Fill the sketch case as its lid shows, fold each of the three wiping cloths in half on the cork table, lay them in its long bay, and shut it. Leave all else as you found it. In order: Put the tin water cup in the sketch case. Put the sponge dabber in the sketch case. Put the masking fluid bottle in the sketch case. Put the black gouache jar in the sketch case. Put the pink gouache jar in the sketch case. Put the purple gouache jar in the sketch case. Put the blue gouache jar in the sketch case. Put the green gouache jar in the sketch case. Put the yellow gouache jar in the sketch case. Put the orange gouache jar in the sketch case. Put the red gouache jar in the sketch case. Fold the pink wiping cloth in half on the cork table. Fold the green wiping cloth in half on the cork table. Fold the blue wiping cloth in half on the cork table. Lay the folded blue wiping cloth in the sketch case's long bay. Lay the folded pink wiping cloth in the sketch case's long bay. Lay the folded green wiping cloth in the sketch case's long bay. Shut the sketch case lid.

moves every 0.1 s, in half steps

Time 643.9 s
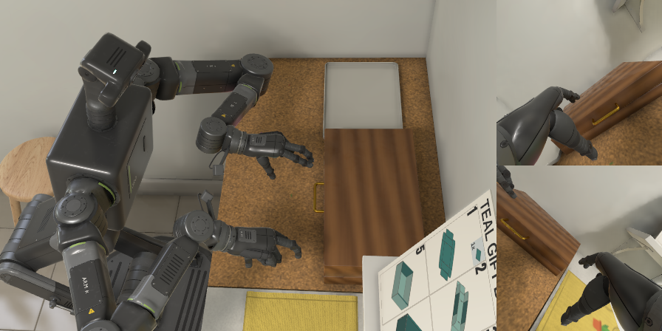C550 R483821446531595498595470505096t515488623i524606624m506606626r490540566l478539560e404787378 L495824514555583495417555510096t515512623i524395625m507394626r490460566l479461559e473814593

R493494503 L487476520503502514500
R495494504 L489478517502502511500
R495494504 L491482513502502508500
R495496504 L492486512502502508500
R495496504498500499500 L495490508
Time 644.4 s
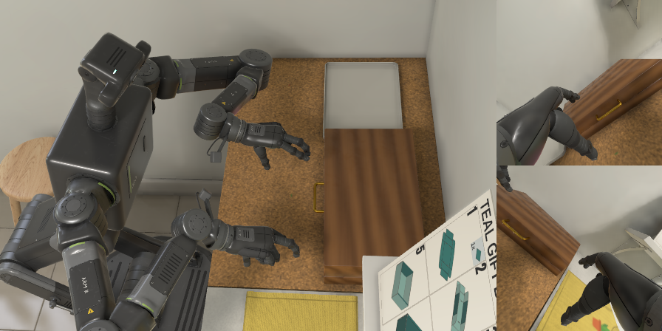C550 R482820446531595498595470505096t515488623i524606624m506606626r490540566l478539560e403786378 L493820518547588496413548513096t515512623i524395625m507394626r490460566l479461559e473811595

R496498502 L496492507
hold
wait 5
L497500501
hold
hold
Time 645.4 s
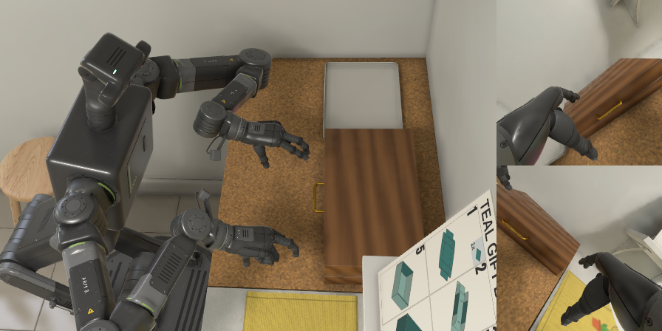C550 R482820447531595497595469506096t515488623i524606624m506606626r490540566l478539560e404786378 L493820518547588496413547513096t515512623i524395625m507394626r490460566l479461559e473811595

hold
hold
hold
hold
hold
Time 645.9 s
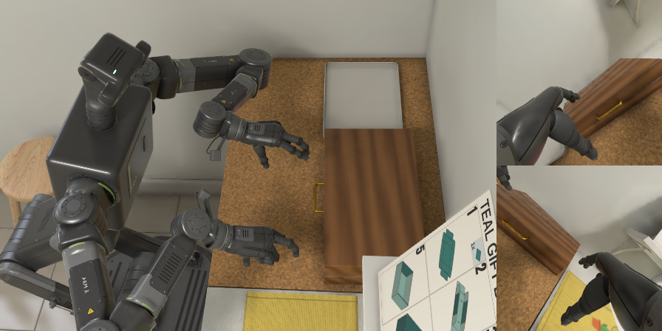C550 R482820447531595497595469506096t515488623i524606624m506606626r490540566l478539560e404786378 L493820518547588496413547513096t515512623i524395625m507394626r490460566l479461559e473811595

hold
hold
hold
hold
hold
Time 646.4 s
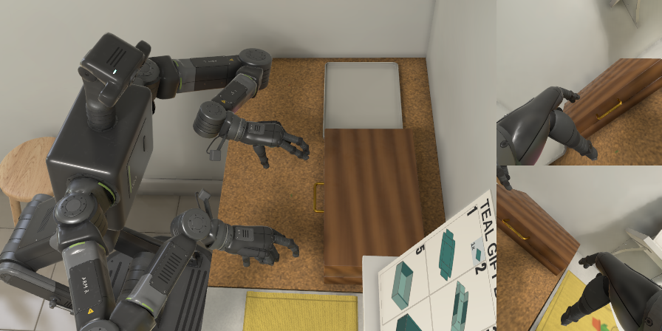C550 R482820447531595497595469506096t515488623i524606624m506606626r490540566l478539560e404786378 L493820518547588496413547513096t515512623i524395625m507394626r490460566l479461559e473811595

done
